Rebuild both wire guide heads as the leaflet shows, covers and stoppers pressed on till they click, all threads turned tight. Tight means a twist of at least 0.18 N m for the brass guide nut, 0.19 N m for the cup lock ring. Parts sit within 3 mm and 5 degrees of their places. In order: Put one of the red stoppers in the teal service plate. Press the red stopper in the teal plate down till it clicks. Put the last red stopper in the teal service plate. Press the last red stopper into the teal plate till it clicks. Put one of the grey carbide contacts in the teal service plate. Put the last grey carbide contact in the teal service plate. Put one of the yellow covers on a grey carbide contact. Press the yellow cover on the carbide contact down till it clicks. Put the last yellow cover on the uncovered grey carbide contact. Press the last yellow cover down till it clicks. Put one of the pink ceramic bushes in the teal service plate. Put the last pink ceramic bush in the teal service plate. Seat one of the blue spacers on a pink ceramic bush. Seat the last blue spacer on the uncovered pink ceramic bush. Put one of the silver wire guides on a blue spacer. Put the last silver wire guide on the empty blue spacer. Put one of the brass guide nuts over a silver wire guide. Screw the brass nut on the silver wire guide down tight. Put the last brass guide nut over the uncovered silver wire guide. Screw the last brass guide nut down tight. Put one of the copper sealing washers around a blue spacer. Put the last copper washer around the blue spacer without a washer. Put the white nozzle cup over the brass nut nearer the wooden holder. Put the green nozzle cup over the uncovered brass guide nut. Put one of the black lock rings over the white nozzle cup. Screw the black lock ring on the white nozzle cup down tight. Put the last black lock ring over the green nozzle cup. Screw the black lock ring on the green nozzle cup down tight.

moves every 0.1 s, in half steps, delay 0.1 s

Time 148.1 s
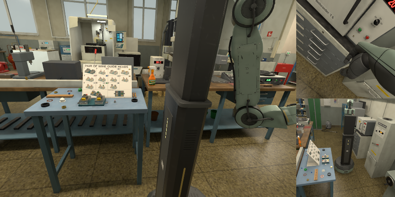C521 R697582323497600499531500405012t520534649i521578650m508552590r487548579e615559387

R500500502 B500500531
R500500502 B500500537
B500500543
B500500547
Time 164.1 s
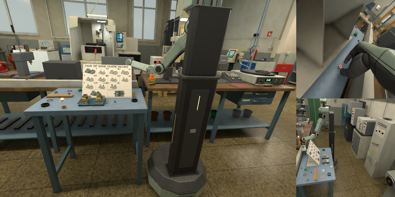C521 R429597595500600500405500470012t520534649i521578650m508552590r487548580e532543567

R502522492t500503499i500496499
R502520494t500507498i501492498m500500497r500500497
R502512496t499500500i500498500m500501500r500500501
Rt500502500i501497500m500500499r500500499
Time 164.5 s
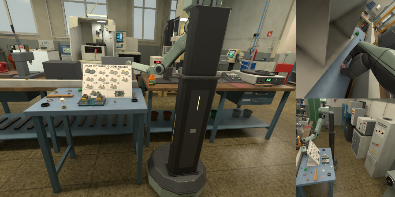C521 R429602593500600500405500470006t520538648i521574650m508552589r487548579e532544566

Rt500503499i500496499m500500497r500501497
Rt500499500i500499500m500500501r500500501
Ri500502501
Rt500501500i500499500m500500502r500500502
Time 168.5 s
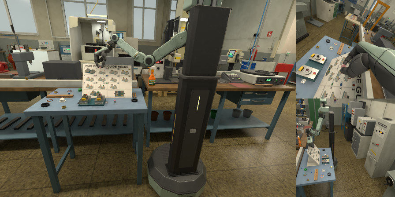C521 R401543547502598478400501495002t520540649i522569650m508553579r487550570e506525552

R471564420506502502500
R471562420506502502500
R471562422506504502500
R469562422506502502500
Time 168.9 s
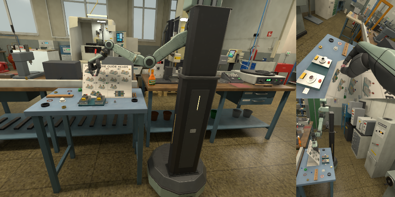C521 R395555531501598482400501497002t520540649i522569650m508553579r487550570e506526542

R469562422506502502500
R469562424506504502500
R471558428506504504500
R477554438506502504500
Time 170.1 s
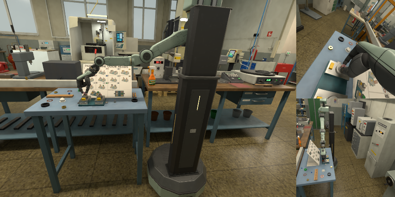C521 R384583502500599490400500500002t520540649i522569650m508553579r487550570e498514525

hold
hold
R500500500
R500502500
R500502498
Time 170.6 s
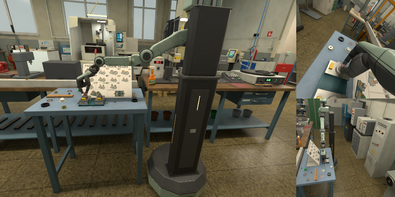C521 R384583502500599490400500500002t520540649i522569650m508553579r487550570e498514525

R502502498
R502502500
R500504504
R500502504502502500500
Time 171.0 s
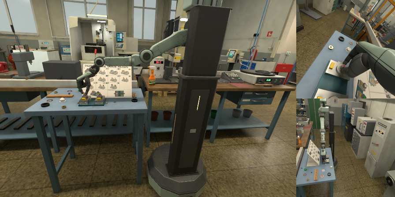C521 R384584502500599490400500500002t520540649i522569650m508553579r487550570e498514525

R500502502504502500500
R502504498508500500500
R502504496512500500500
R500504496512500500500
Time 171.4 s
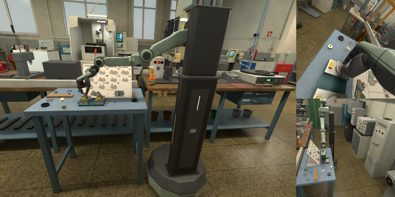C521 R384584502500600493400500501002t520540649i522569650m508553579r487550570e498513524

R498502496508500500500
R500500498504500500500
hold
hold
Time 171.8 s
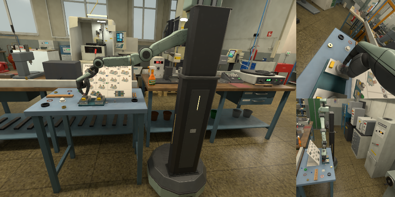C521 R384585502500600499400500501002t520540649i522569650m508553579r487550570e497511522

Rt500505498i501496499m500501499r500501499
Rt500502500i500499500m500500499r500501500
Rt500499500i500501500m500499500r500499500
Rm500499501r500499501
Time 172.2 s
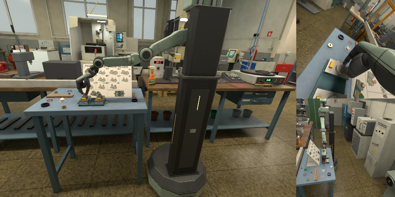C521 R384585502500600499400500501003t520540648i522570650m508553578r487551569e497511522

Rt500499500i500501500
Ri500501500
Rt500497500i499503500
Rt500495500i499506500m500500503r500499503
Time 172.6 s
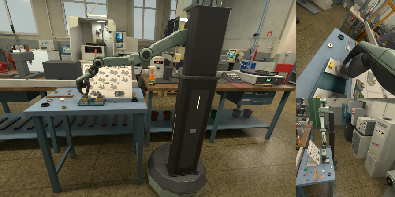C521 R384585502500600499400500501005t519538649i522571650m508552579r487550570e497511522

Rt500496500i499506500r500499506
Rt500498500r500499507
Rm500500503r500500505
Rr500500503
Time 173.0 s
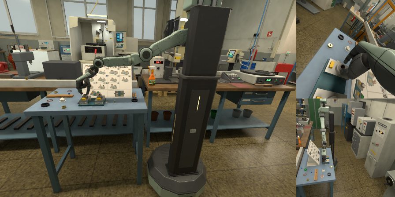C521 R384585502500600499400500501012t519534649i521577650m508552582r487548577e497511522

Rm500500503r500500502
Rm500500503
Rr500500501
Rm500500503
Rm500500503
hold
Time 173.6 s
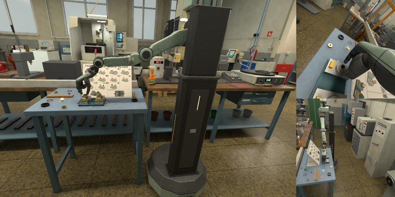C521 R384585502500600499400500501012t519534649i521578650m508552587r487548580e497511522

R502492500
R502484500
R502482500
R500484500
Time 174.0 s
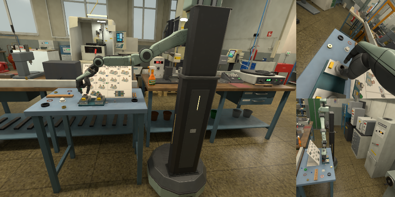C521 R384583502500600499400500501012t519534649i521578650m508552589r487548580e498512522

R500490500
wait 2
Ri500501500
Rt500496501i499507502
Rt499481503i498522503
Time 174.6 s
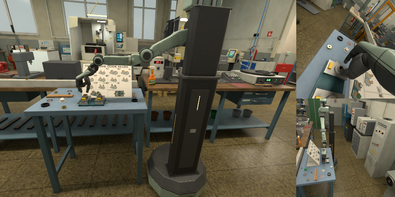C521 R384581502500600499400500501012t519534649i521578650m508552589r487548580e498513522

Rt500467501i499535500
Rt501462498i500534497
Rt501471496i501525496
hold
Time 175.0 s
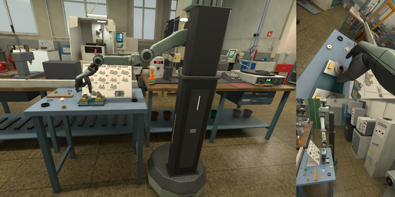C521 R384581502500600499400500501060t519503651i519612651m508552589r487548580e498513522

hold
hold
R508498504502498500500t500501500i500498500
R518494510502494500500t500504501i500495501
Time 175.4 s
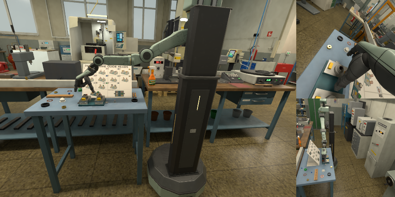C521 R384581502500600499400500501081t520487648i520623649m508552589r487548580e498513522

R530490518502490500500t500508501i500493500
R540486522502486500500t500510501i500494499
R548484526502484500500t500511500i500494499
R554484531504482500500t499510500i499493499
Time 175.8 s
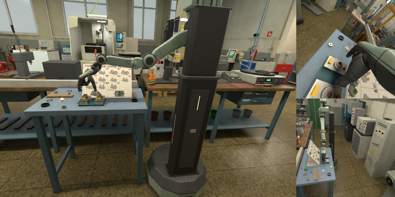C521 R390579505499600501400499494068t520495649i520613651m508552589r487548580e505523525

R558482533504480498500t499510500i499492500
R566478537504478498500t500509499i500490496
R574476543504476500500t500510493i500490490
R580476545506472500500t501510487i501490485
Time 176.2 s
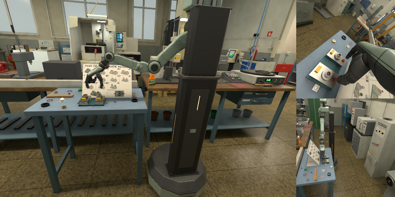C521 R403574512498600504402499479050t519508649i519602649m508552589r487548580e516536531

R580474547506472498500t502509484i502491485
R580474547506472498500t502506487i503491490
R580474547506472500500t502507492i502491496
R574478543504476500500t501508496i501490499
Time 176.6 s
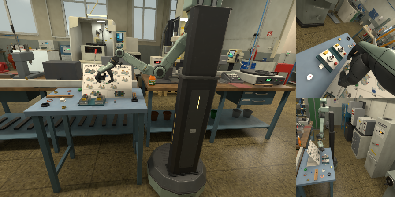C521 R418569521495600507408499462032t521520634i521590633m508552589r487548580e528545537

R562482535504480498500t500510499i500495500
R544486526502484498500t500508500i500496500
R526490516502490498500t500504500
R512496508
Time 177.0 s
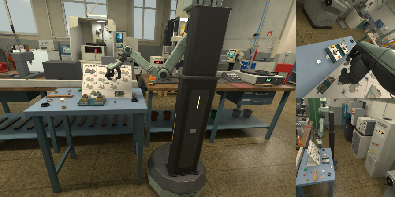C521 R433565530492599510416499446017t522530629i523580630m508552589r487548580e536550541

R504500502500498498500t500501500
Rt500498500i500499500
R500500502500500498500t500499500i500501500
Rt500501500i500501500
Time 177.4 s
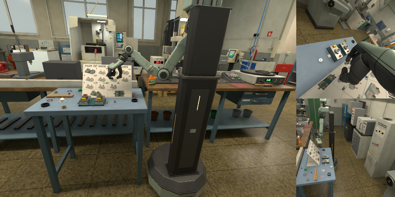C521 R436564531492599510418499443013t522533629i523578630m508552589r487548580e536550542

Ri500501500
B499500499
Ri500499500 B496500496
B493500492
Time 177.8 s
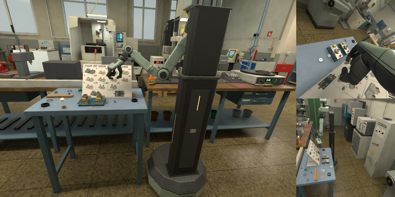C521 R436564532493599510418500443013t522533629i523579631m508552589r487548580e536550542

B489500488
B486500485
R500498498 B483500482
B479500478
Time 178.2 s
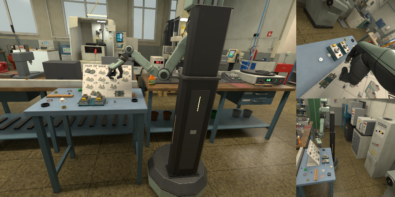C521 R437564532493599510416500446013t522534629i523578631m508552589r487548580e537550539

R500500500 B475501474
B472501470
B470501469
B467501466
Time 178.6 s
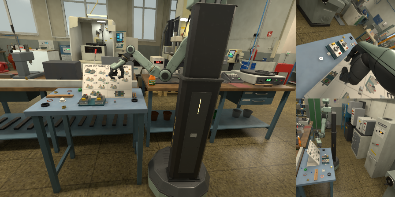C521 R439564533494599511412500453013t522534629i523578631m508552589r487548580e540550532

B464501462
B460501459
R502500500 B457502456
B455502453
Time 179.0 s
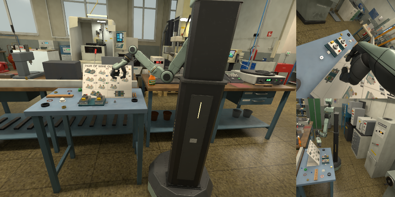C521 R444564534495599511407500463013t522534629i523578631m508552589r487548580e543550522

B453502452
B450502449
B448503445
B446503443
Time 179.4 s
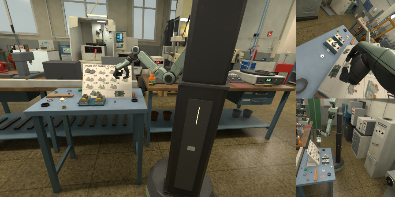C521 R450564535497599512403500478012t522534629i523578631m508552589r487548580e546550507

B444503443
B442503441
R498500501 B440504438
B439504436
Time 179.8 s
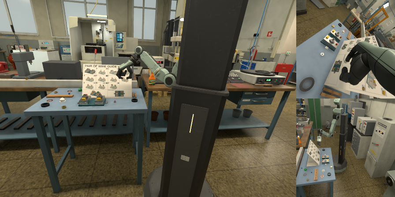C521 R457564535499599512400500496012t522534629i523578631m508552589r487548580e547550490

B438504436
B436504435
R500500500 B435504434
B435505433
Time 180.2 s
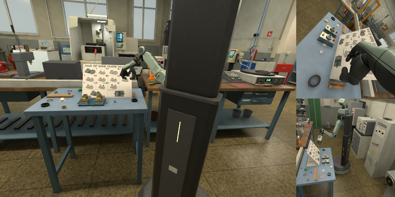C521 R464564533502599512401500516012t522534629i523578631m508552589r487548580e543550472

B434505431
B433505433
B433505433
B433505432
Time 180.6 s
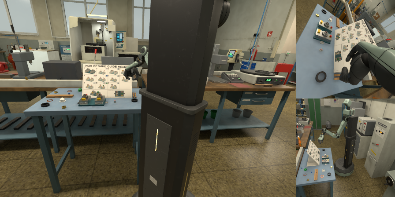C521 R472564530504599511407500537012t522534629i523578631m508552589r487548580e536550453

B433505432
B433505432
B433505432
B434505433
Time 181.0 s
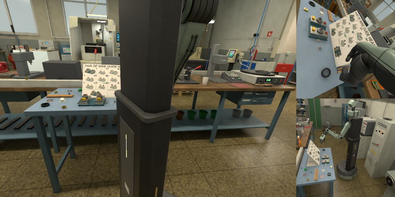C521 R478564524507599510417500556012t522534629i523578631m508552589r487548580e524550435

B435505434
B436505435
B437504437
B438504440
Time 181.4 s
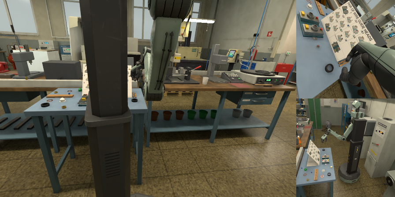C521 R484564518509599508431500573012t522534629i523578631m508552589r487548580e509550421

B440504440
B442504441
B443503444
B445503447
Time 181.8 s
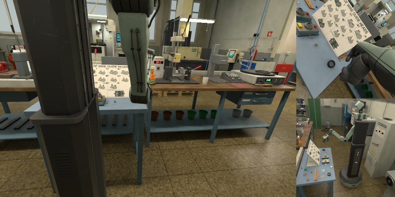C521 R487564511510599507447500585012t522534629i523578631m508552589r487548580e493550411

B447503448
B449503450
B452502453
B454502456
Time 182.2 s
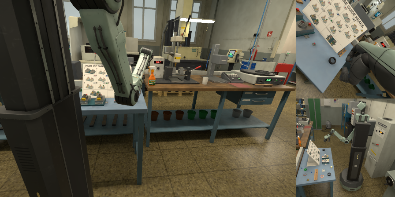C521 R489564505511599505462500593012t522534629i523578631m508552589r487548580e478550405

R501500502 B456502458
B459502460
R498500501 B462501464
B465501467
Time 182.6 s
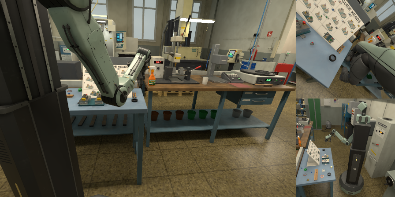C521 R490564500512599503476500597012t522534629i523578631m508552589r487548580e464550403

B467501468
B471501471
B474501476
B477500479
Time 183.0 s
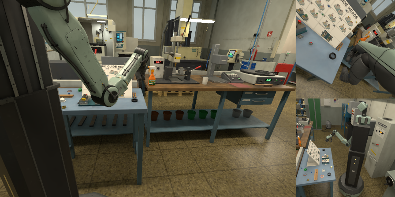C521 R489564496512599502486500599012t522534629i523578631m508552589r487548580e454550402

B480500482
R498500501 B484500484
B487500487
B490500489
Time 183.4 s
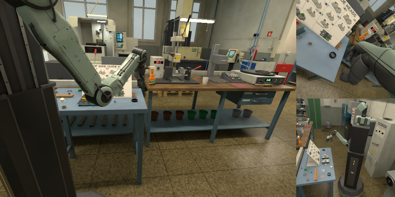C521 R488564494512599501492500600012t522534629i523578631m508552589r487548580e447550402

B493500492
hold
B500500499
B500500504
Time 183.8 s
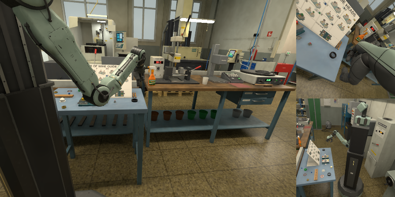C521 R488564494512599501494500600012t522534629i523578631m508552589r487548580e445550403

B500500510
B500500517
B500500522
R498500501 B500500528
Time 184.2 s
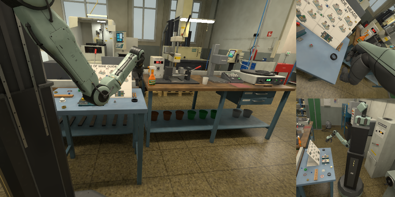C521 R484564496512599501491500600012t522534629i523578631m508552589r487548580e444550404

B500500533
B500500538
B500500543
R498500501 B500500547
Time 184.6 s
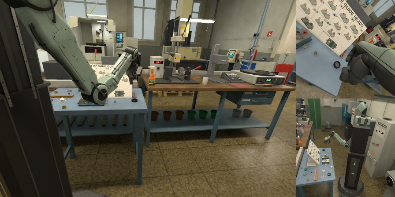C521 R471564504512599502481500598012t522534629i523578631m508552589r487548580e440550408

B500500551
B500500554
B500500558
B500500561
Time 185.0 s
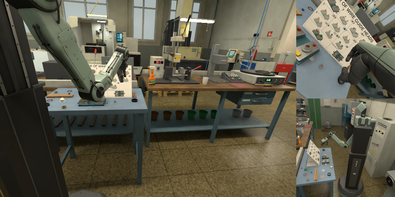C521 R449564514512599504466500594012t522534629i523578631m508552589r487548580e434550415

B500500563
B499500566
B499500567
R498500500 B500500568
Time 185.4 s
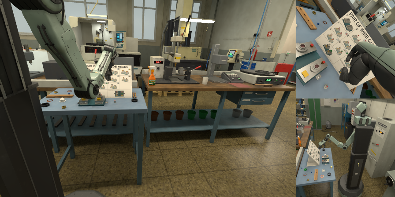C521 R421564521511599506449500586012t522534629i523578631m508552589r487548580e425550421

B500500569
B500500569
B500500569
B500500568
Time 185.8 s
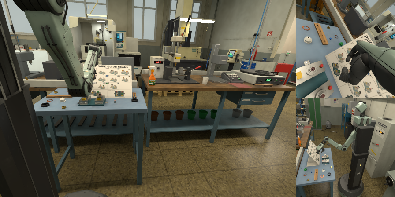C521 R388564522509599508432500573012t522534629i523578631m508552589r487548580e414550425

B499500567
B499500566
B500500564
B500500561
